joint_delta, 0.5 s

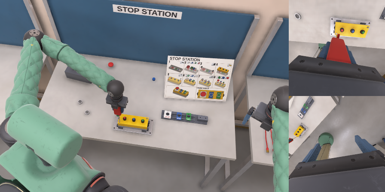R joints 129 75 -97 106 -71 116 -145, 604 -533 649, 0 0 -100, 0 -100 0, 110. L joints 89 47 -102 134 -100 81 -72, 532 122 221, 0 0 -100, 35 -94 0, 42. Torso joints 838. Base. Camera 1 -429 1525, 45 31 -84, 59 -80 2

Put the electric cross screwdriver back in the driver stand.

L499503499501498500498489 B500500500
